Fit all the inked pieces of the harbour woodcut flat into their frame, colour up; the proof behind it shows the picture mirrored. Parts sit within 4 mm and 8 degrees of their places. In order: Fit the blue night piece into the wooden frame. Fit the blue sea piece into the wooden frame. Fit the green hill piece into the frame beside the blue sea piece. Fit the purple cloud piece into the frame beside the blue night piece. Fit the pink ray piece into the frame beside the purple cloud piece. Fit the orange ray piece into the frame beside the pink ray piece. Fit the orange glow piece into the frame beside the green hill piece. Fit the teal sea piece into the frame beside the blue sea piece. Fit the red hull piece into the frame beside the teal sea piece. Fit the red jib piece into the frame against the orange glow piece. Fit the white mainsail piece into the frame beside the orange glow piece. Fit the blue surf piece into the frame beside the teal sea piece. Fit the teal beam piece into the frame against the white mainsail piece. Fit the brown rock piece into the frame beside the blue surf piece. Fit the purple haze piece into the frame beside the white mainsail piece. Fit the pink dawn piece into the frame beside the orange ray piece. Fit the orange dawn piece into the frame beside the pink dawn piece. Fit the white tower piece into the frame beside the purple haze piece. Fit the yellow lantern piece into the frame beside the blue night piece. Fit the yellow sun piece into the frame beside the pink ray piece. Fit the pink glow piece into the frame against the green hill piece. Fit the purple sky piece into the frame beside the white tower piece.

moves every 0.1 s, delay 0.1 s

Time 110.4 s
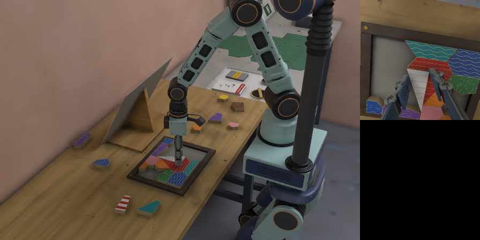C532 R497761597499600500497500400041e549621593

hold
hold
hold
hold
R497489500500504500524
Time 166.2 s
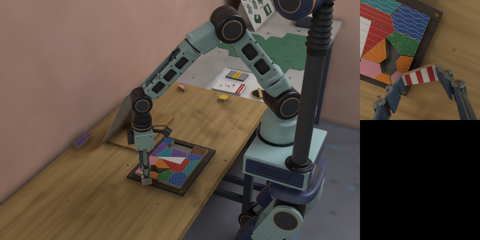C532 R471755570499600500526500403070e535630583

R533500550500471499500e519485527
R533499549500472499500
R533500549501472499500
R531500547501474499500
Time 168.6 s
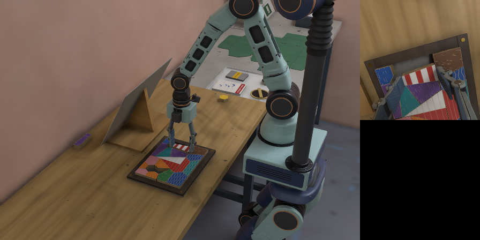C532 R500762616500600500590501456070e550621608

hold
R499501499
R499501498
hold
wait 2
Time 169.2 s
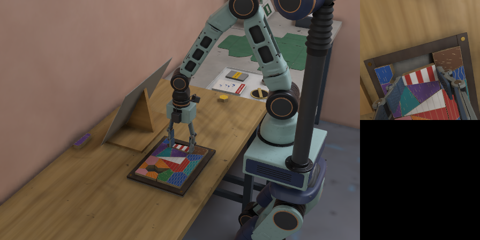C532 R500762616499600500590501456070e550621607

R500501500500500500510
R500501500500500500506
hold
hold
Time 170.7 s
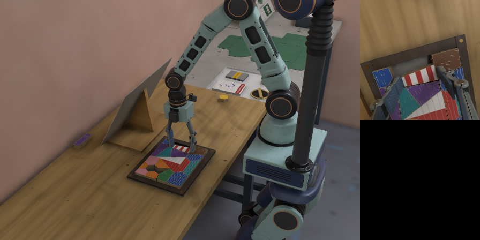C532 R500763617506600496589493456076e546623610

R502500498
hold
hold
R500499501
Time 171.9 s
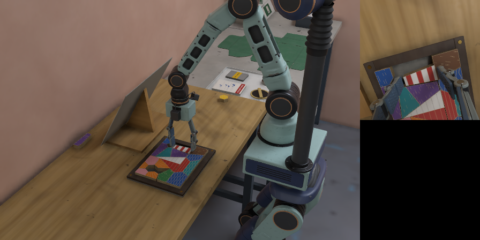C532 R501761617504600498590496456076e549621609

R503498507501497502500
R504498509501496502500
R505500510501495502500
R504501509501495502500
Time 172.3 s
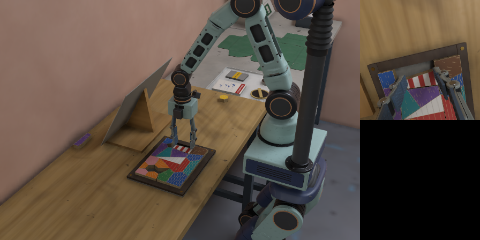C532 R502760620501600499592499461052e551620609

R503502507501496502500
R501505503
R500507501
R499505499
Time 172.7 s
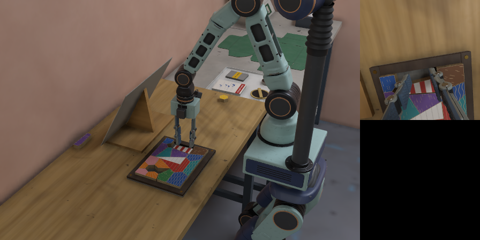C532 R503762622499600500594501465040e552620610

hold
R499500498
hold
hold
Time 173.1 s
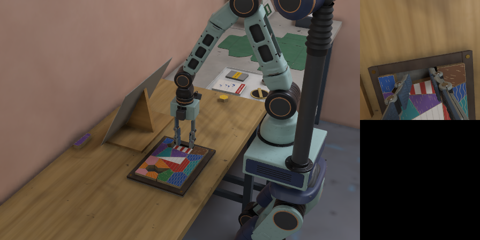C532 R503763622499600500594501465040e551620610

hold
R500499500
R501497501
R501493501
R501492501
R500495501
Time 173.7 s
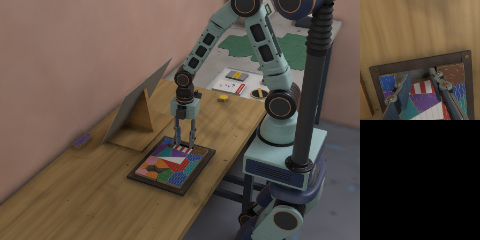C532 R503761622499600500594501465040e552620610

hold
R500500500
hold
R500500502500500500506
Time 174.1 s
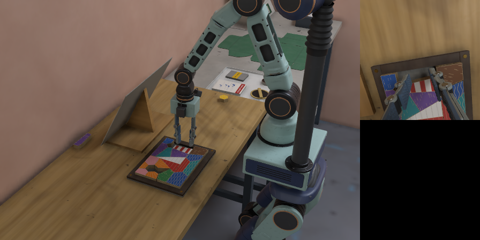C532 R503760622499600500594501465040e553619610

R502499512499502500500
R504499524499505500500
R506498536499508500500
R508498545499511501500
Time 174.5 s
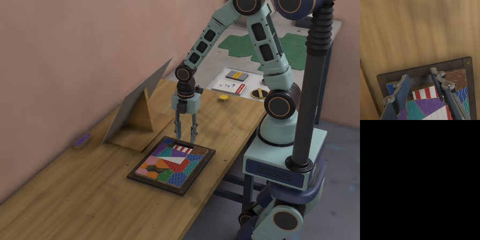C532 R504760629499600499592501460046e554619612

R509497551498513501500
R509497551498514501500
R508497551499514501500
R509497552499515501500e497507518
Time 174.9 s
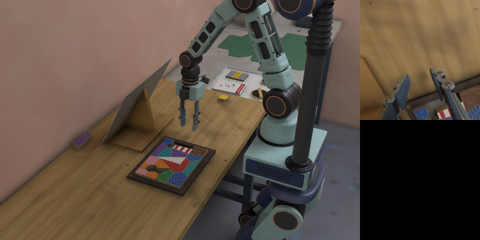C532 R507758652497600497582501442046e555621621

R508498551499515501500
R508498551499515501500
R509498552499516502500
R508497552499517502500
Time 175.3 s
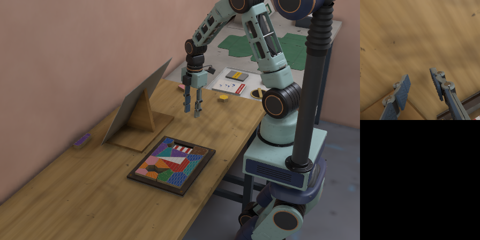C532 R511757675494600495566500425046e554625630

R505497551500517502500
R502497552500517502500
R495497551500517502500
R485497549500517502500
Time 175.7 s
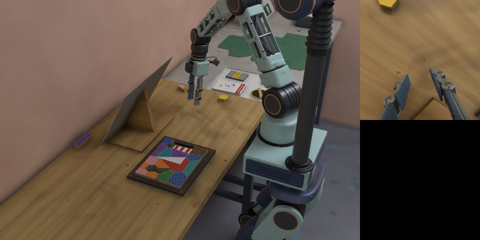C532 R512755698490599495544500410046e553630641

R473498542500516502500
R463498535500516503500
R456498525500516503500
R451498518501516502500
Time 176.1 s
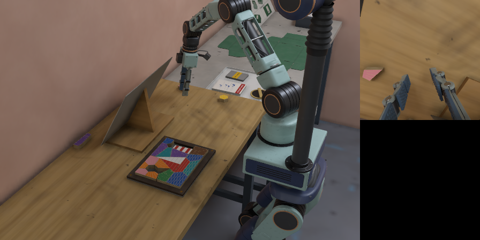C532 R499754715486599496520499402046e547641651

R449498512501515502500
R447498508501515503500
R448499507501514503500
R450500506501512503500
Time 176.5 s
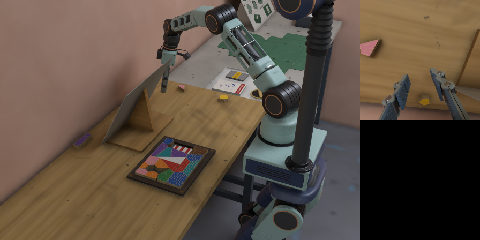C532 R476753720483598500497499400046e536652653

R455502506501510502500
R462503505501509502500
R473506504501506502500
R484506503501504501500
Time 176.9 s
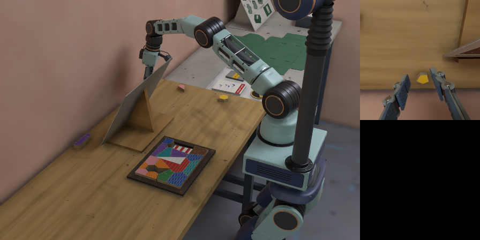C532 R458754722481598503482500402046e526665654

R492504502
hold
hold
R500500500500500501500
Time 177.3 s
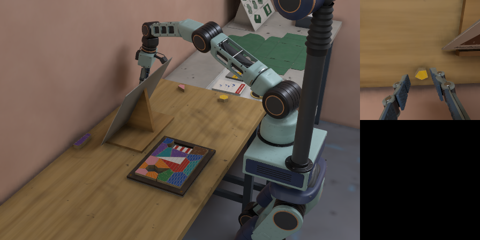C532 R455755723480598504479500402046e524670655

hold
hold
R497503501
R493506501
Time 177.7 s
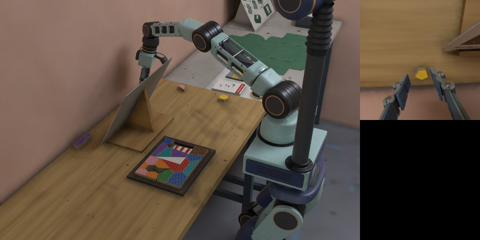C532 R455756723480598504479500402046e525669655

R492510502
R493511502500499500500
R496510501
R498510500
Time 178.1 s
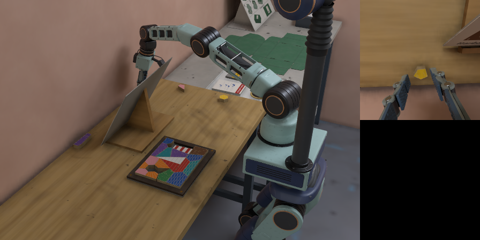C532 R451760724480598504480500402046e523675656

R500510500
R500509500
R500505500
R500501500
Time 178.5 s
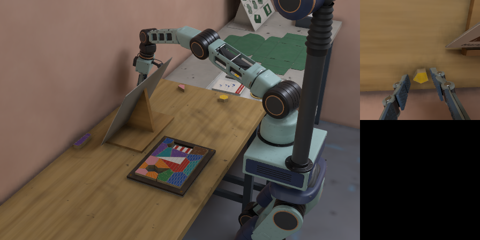C532 R451764724480598504480500402046e523677657

hold
hold
R500500500500500500479
hold
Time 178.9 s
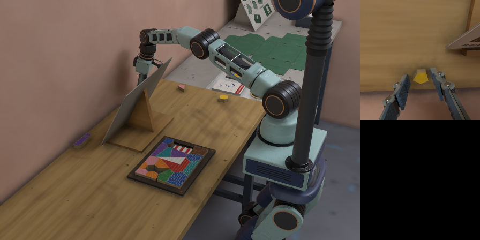C532 R451764724480598504480500402046e523677657

hold
hold
hold
hold
R500498500500500500494
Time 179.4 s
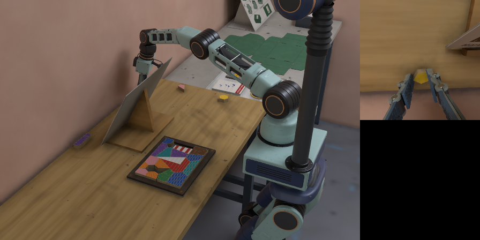C532 R451764724480598504480500402030e523677657

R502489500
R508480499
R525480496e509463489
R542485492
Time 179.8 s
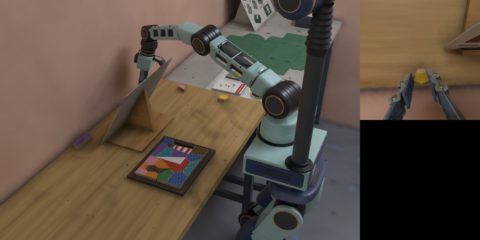C532 R454758723479598504480500402030e524673656

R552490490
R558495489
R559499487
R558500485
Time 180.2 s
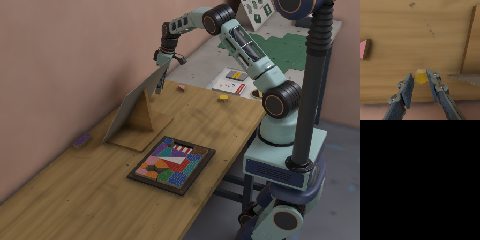C532 R477755719479598505480501402031e533651650

R554500478
R549500470499500499504
R538500460499499499500
R527500450499495499504
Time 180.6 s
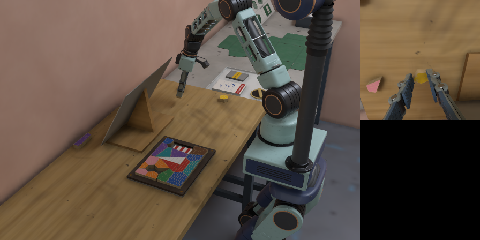C532 R500755708479598505480501402030e546636644

R512500445499487499500
R499500441499479499500e508484476
R490500441499473499500
R485500441499469499500
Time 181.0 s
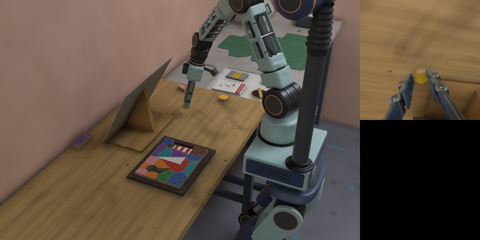C532 R504755684479598500504501400030e554626634

R484500442499468499500
R484500443499468500500
R484500442499467500500
R485500442499468500500
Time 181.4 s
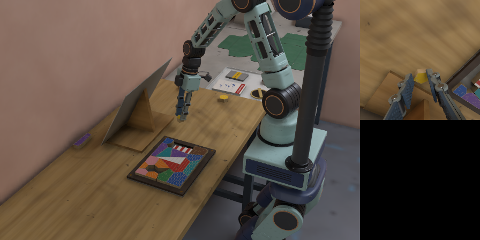C532 R498755658482598490551501414030e555623627

R485500445499471500500
R486500448499473501500
R488501455499478501500
R491501464499484500500
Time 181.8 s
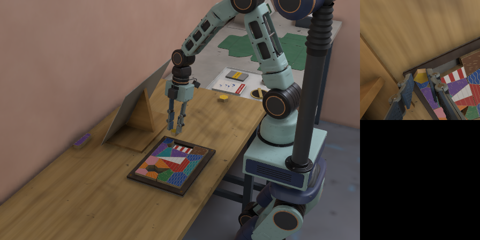C532 R492755635488598484582501443030e554622621

R493502473499489500500
R495502482500493500500
R498502492
R499501498
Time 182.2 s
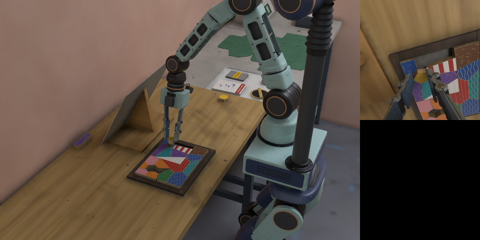C532 R490756624491598482590501456030e552622619

hold
hold
R499502500
R499505499501500499500
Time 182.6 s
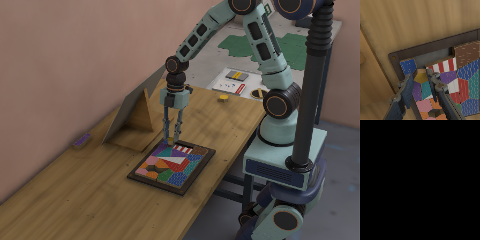C532 R490756624491598482590501456030e551622619

R499506499
R500505500
R501505500
R500506500
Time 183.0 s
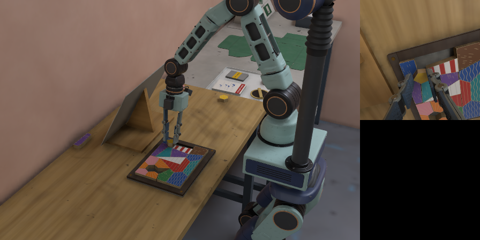C532 R490758624491598483590500456030e550623619

R500506500
R500505500
R500503499
R499501498
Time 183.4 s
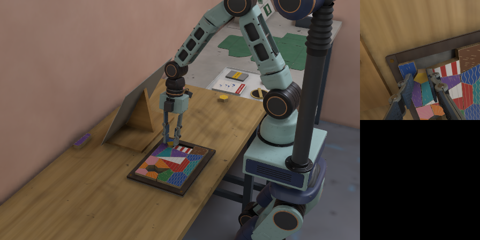C532 R490761624491598483590500456030e548624621

hold
hold
hold
R500500500500500500510
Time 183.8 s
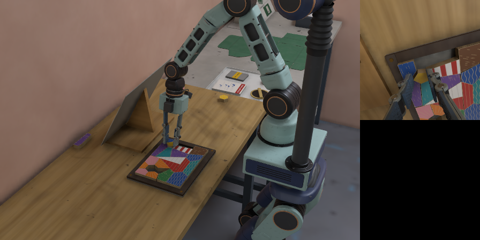C532 R489761623491598483590500456030e548624620

R500500500500500500506
hold
hold
hold
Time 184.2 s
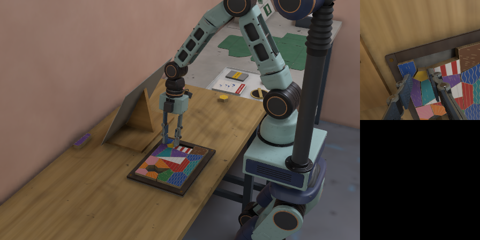C532 R489761623491598483590500456036e548624620

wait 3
R502489503500500500518
R505479509501502500500
R514479524501504500500
R523486537501506499500
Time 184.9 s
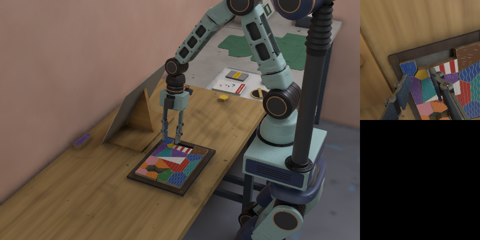C532 R490756625491598484589501455049e551622619

R528492545502508498500
R530496546502509498500
R530499547502509498500
R530501549503509498500
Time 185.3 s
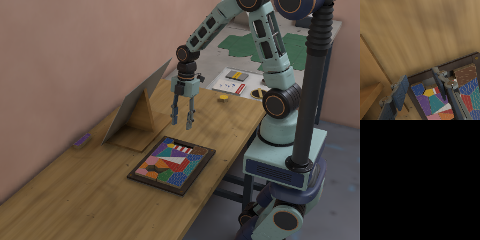C532 R501752643491599487584500445054e559620621

R530501548503509497500e502502508
R530500547503510497500
R528500546503510497500
R530500548503510497500
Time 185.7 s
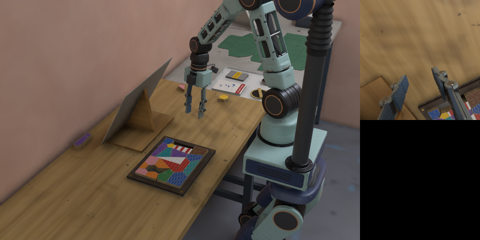C532 R514752664492599491575500434054e561620625

R530500548503510497500
R530500548503510497500
R529501547502510497500
R529501547502510498500
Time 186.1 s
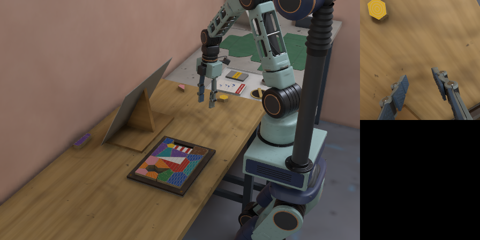C532 R527752686495600496564500423054e562623633

R529501547503509498500
R528501544502508497500
R525503540502506498500
R521505534502505498500
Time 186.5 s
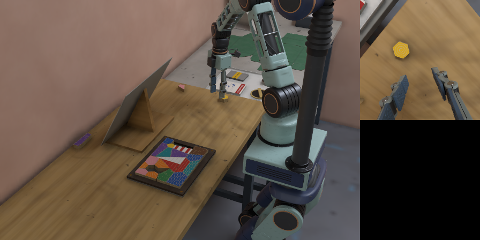C532 R539752706498600498552499415054e562628643

R516506525501504499500
R509506515501503499500
R504504507
hold
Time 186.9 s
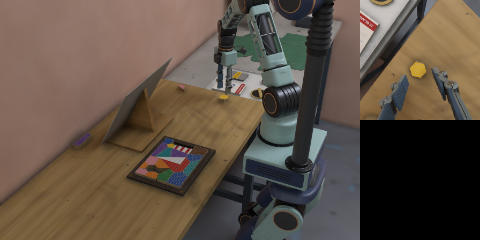C532 R546755718500600499547499412054e562633650

hold
hold
hold
R499507500
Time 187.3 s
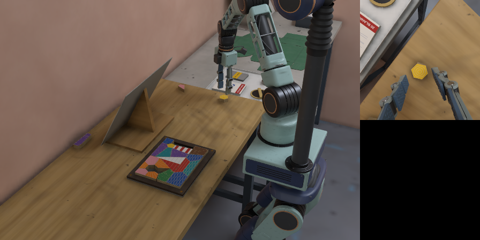C532 R547755719500600500547500412054e562633650

R499514500500499500500
R499517500
R499515500
R500512500
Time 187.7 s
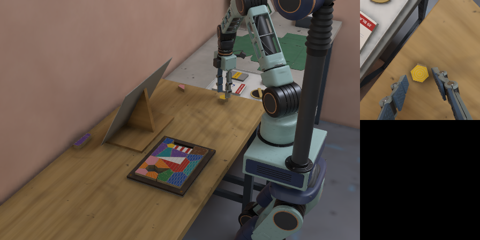C532 R546761719500600500547500412054e561635653

R500510500
R500506500
hold
hold
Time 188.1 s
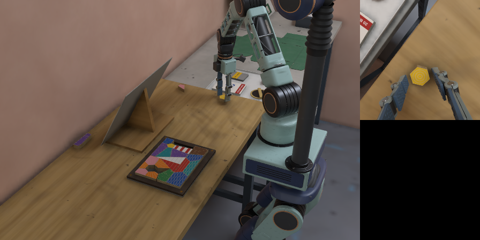C532 R546764719500600500547500412054e560637654

R500500500500500501477
hold
hold
hold
hold
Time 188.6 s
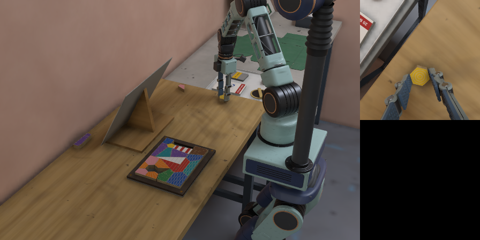C532 R546764719499600500547500412037e561637655

hold
R500498500
R499489498500499500500e497495493
R496479494e498489486
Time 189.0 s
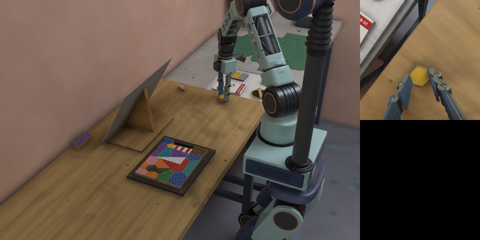C532 R546763719499600500547500412036e561637654

R488478480500498499500
R480484465500496499500
R475491457500495500500
R474495455499494500500
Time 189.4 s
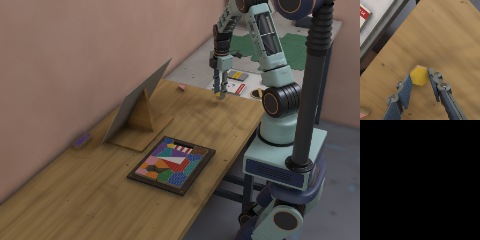C532 R540755708500600501552501414036e560630645

R474498454499494500500
R474499454499494500500
R474500455499494500500
R473500454499494500500
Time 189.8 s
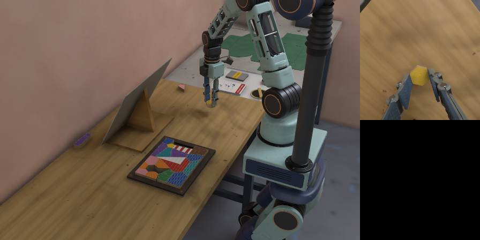C532 R529754687500600500559501419036e559624633

R473500455500494500500
R473500454500493500500
R473500454499493500500
R474500455499493500500
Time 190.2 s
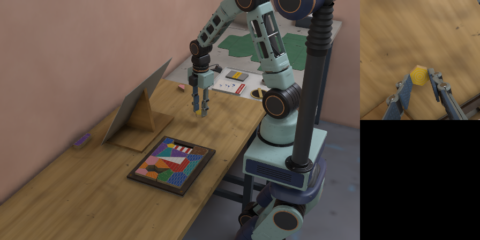C532 R517755667500600501567501426036e558621624

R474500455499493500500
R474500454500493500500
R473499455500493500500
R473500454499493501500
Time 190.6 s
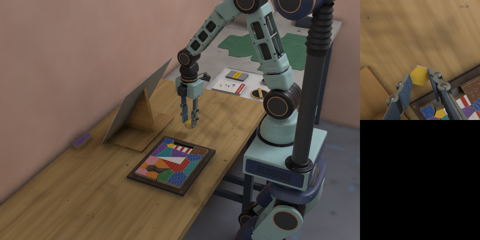C532 R506754646500600501575501433036e556620616

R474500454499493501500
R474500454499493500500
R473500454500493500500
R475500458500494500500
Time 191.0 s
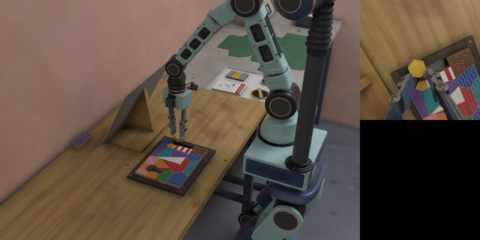C532 R494754626500600501581500442031e552620610

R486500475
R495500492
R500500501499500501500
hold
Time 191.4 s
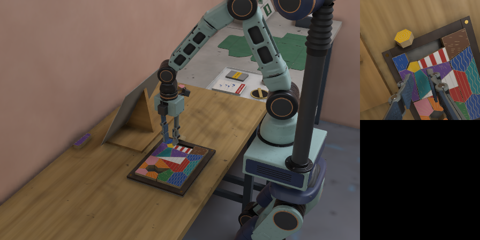C532 R489754617500600501584500445031e548621607

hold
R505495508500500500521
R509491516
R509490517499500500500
